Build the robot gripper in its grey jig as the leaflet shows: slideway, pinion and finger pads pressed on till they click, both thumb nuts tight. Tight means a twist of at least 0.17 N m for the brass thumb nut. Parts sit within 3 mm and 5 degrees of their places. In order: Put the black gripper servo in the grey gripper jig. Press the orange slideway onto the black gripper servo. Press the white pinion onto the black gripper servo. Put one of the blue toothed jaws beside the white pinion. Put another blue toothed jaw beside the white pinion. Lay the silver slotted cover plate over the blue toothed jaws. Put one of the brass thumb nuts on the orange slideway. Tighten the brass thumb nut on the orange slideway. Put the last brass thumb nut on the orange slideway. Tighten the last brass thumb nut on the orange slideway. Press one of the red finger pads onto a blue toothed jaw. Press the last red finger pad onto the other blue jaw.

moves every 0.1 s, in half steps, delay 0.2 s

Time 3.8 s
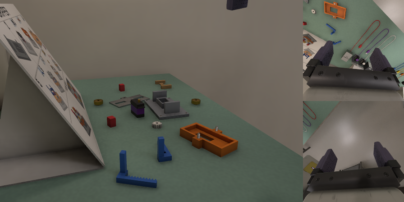C519 R601489399488599492515510598094e687453413 L536502342502599514567509426094e505482264

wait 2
L496502505501496497500
L492506514501492495500
L488510523505488492500
L485514530506482490500
L478518538506476487500e495522512
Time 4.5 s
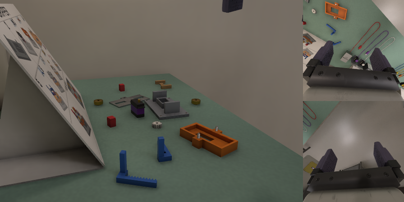C519 R601489399488599492515510598094e687453413 L534504346506598516572507431094e505484265

Re500500500 L475524547507474484500e495524519
L471530554506470483500e494524525
L468534560506466483500e494528529
L467544566503464482500e494528534
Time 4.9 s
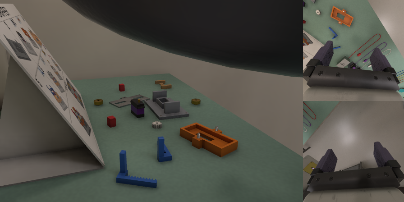C519 R601489399488599492515510598094e687453414 L529509355513597522584501446094e504489270

L464550570503462482500e496526540
L462554573503460485500e497528541
L461560576502460487500e498528548
L462564578499460491500e498518552
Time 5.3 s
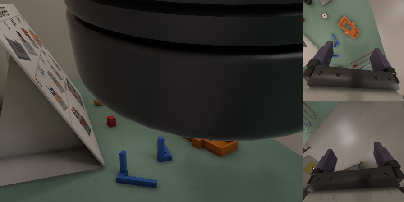C519 R601489399488599492515510598094e687453413 L521519370519594529595489472094e503496278

L464566577499460494500e499514558
L462564573498462497500e500508556
L462562569497464499500e501500557
L461556564498466504500e503496556
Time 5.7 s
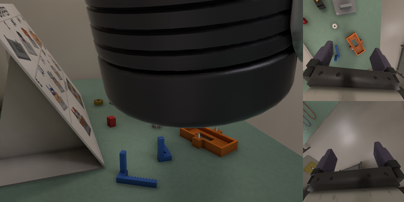C519 R601489399488599492515510598094e687453413 L513534387516593532599483501094e502500291

L460552558500468507500e504496551
L459546552501470509500e505492548
L458536548500472512500e507490547
L457528541501476513500e506486543
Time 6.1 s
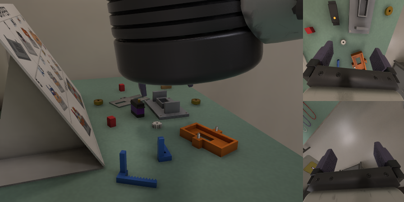C519 R601489399488599492515510598094e687453413 L503547401502594533595488528094e503499303

L459522533501480513500e506486538
L462514527503482512500e506486529
L467508522503486512500e505486525
L472504516502488511500e504486523
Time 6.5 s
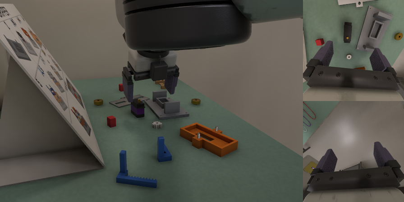C519 R601489399488599492515510598094e687453413 L495551408490594533591495541094e505496312

L479502512501492506500e504492514
L488500507502496503500e501494506
hold
L500500500
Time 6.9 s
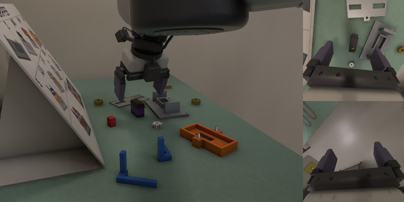C519 R601489399488599492515510598094e687453414 L490551411483593533589500546094e505493315

hold
hold
L498516508500502500460
L495532515500502500460
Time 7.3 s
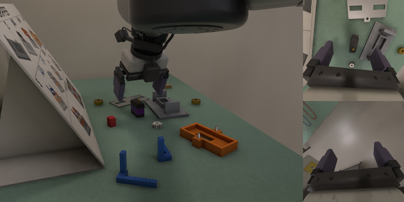C519 R601489399488599492515510598094e687453413 L490551411483593534589500546094e505493315

L497538511500502500460
L499536503
L499522498500500500460
L499508498500500500460
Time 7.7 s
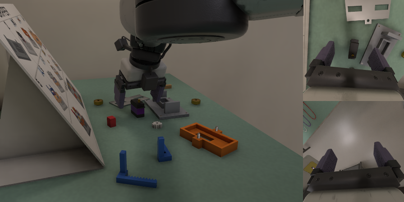C519 R601489399488599492515510598094e687453413 L490559413483593534589500545074e507497318

L500500500500500500468
hold
hold
hold
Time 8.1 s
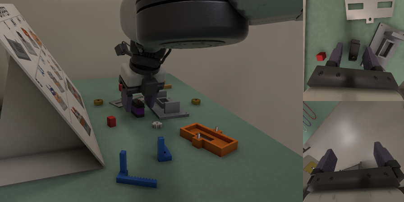C519 R601489399488599492515510598094e687453413 L490560413483593534589500545039e507497318

hold
L500500500500500500462
hold
hold
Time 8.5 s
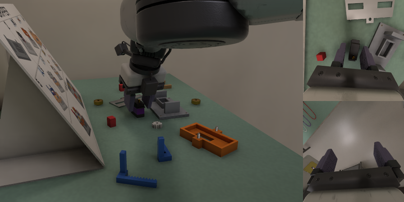C519 R601489399488599492515510598094e687453413 L489560412483593534589500545029e507497318

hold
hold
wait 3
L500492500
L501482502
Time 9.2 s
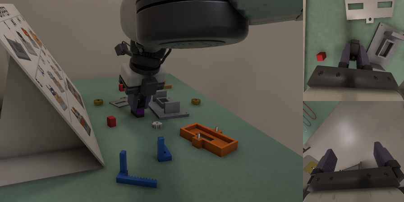C519 R601489399488599492515510598094e687453413 L490560412483593534589500545019e507497318

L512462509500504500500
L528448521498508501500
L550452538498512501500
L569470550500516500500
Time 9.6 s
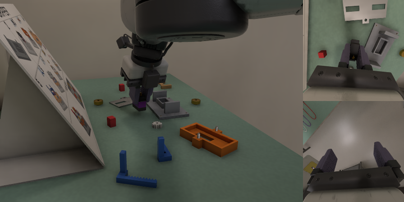C519 R601489399488599492515510598094e687453413 L494551416484593534591500541020e507494319

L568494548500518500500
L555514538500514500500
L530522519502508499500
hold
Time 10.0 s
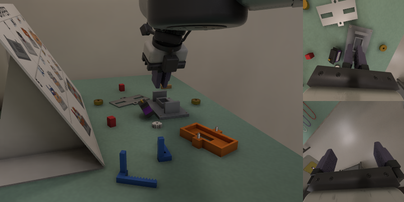C519 R601489399488599492515510598094e687453413 L507550425488593535595500531000e510494327

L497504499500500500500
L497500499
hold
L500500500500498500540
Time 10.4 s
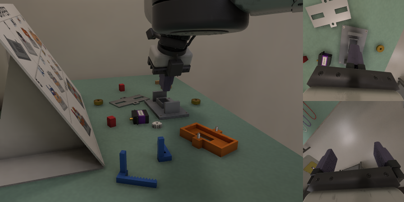C519 R601489399488599492515510598094e687453413 L507551425488593536595500530000e510495328

L494494494499488494540
L486488485496476486540
L477486476495460480540
L470490469493444476540
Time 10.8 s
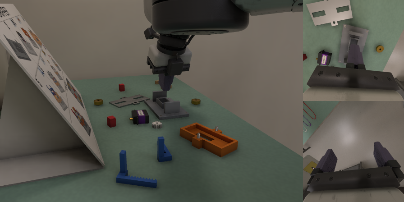C519 R601489399488599492515510598094e687453413 L505550423490594533590494543004e510495327

L467496464491434473540
L465500460490428471540
L464502458488428472540
L465506460487428473500
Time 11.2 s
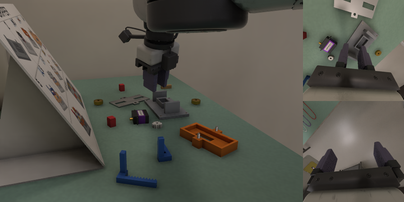C519 R601489399488599492515510598094e687453413 L499549416495597524561483578035e508495324

L467510464483430471500
L470512464480434470500
L475516469479444473500
L479522473480454477500
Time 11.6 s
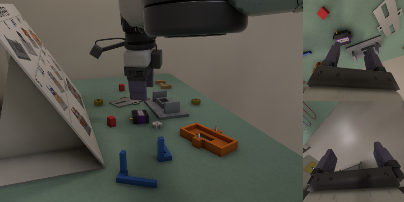C519 R601489399488599492515510598094e687453413 L491551406510599511503489599066e508496323

L486530480484468484500
L494534490490482492500
L498524497
hold
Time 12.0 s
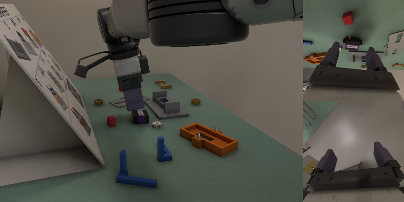C519 R601489399488599492515510598094e687453413 L488558403519598504481500598066e510499326

L498500501500500500500
hold
hold
L502512499
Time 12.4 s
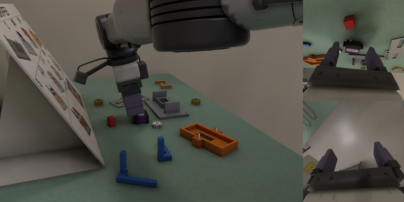C519 R601489399488599492515510598094e687453413 L488558403519598504481500598066e510499327

L501526497
L499530498
L500526500
L500516500
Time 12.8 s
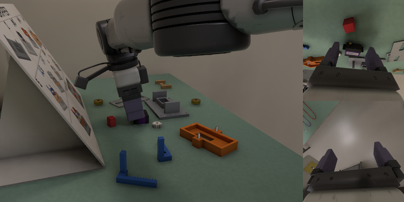C519 R601489399488599492515510598094e687453413 L488563403519598504481500598066e511501327

L500504500500502500500
L500500500
hold
L500500500500500500460
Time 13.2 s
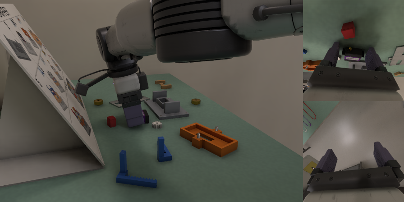C519 R601489399488599492515510598094e687453413 L488564403519598504482500598066e511502327

L500500500500500500460
L500500500500500500460
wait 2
L500500500500500500460
L500500500500500500490
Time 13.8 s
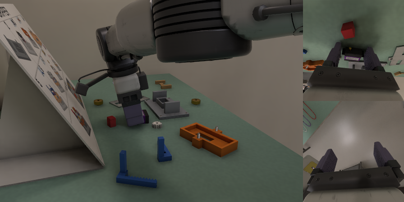C519 R601489399488599492515510598094e687453413 L488564403519598504482500598054e511502327

L500500500500500500490
L500500500500500500490
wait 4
L500486500
L503468501500500504500
L511450503508502521500e480462466
L524442505518508538500
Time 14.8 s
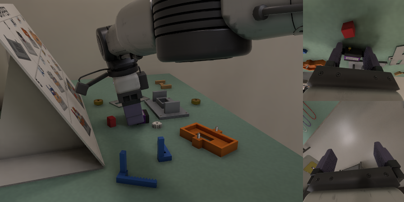C519 R601489399488599492515510598094e687453413 L488561403517598504482499598053e510501326

L547448505524514549500
L566460505525518550500
L588470508520526542500
L607478509512532528500
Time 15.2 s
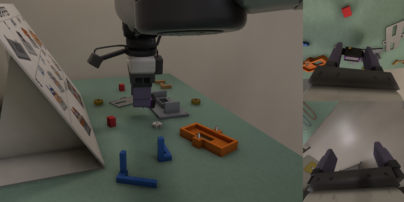C519 R601489399488599492515510598094e687453413 L498550404484597519495479598053e505493314

L611490507504530530500
L605502505499526545500e515494549
L586508505497518562500
L563508505500510572500
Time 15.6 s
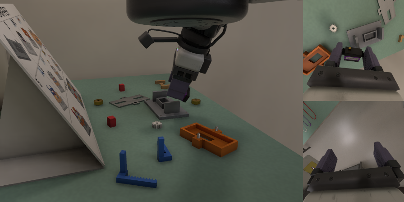C519 R601489399488599492515510598094e687453413 L521548405463588529523478595053e506491318

L544510504502504575500
L533512501504500574500e546514587
L526518501506498561500e553502587
L520526502506498550500e554494580
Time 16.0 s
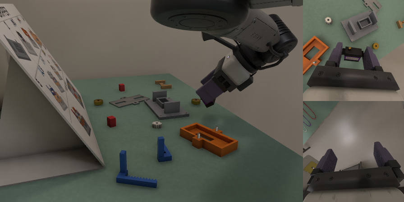C519 R601489399488599492515510598094e687453413 L531549406427561532535492594053e515494336

L510528501502498531500e542502556
L503524501500500512500e518506522
L497516499
hold
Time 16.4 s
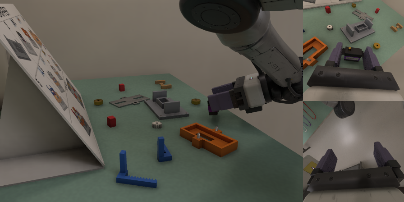C519 R601489399488599492515510598094e687453413 L535555407412534533535500594053e523494348

hold
hold
L500502500
L499506498
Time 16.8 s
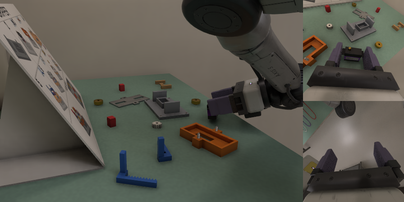C519 R601489399488599492515510598094e687453413 L535556407412534533535500594053e523495348

L500508500
L500508500
L500506500
L500506500
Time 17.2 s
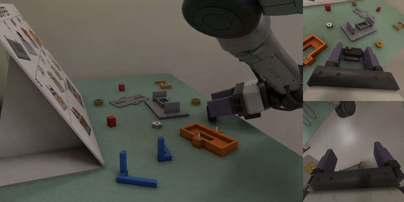C519 R601489399488599492515510598094e687453413 L535557406412534533535500594053e523496348

hold
L500500500
hold
hold
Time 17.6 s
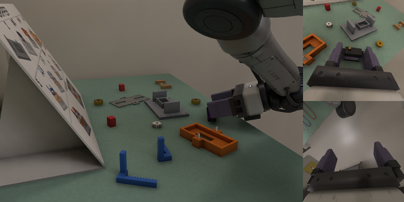C519 R601489399488599492515510598094e687453413 L535558407412534533535500594053e523496349

hold
hold
hold
L500500500500500500514
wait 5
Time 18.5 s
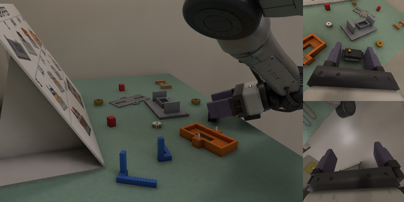C519 R601489399488599492515510598094e687453413 L535558407412534533535500594066e523496348

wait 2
L502472499
L502448499496502498500
L505456504475514489500
L513480506450528478500
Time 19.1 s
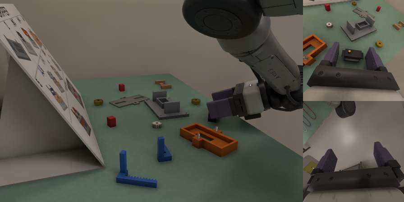C519 R601489399488599492515510598094e687453413 L535552406413535533536501593067e522492347

L517494506442540472500
L517500506443548471500e478452467
L516502504448554470500
L516502504452558470500
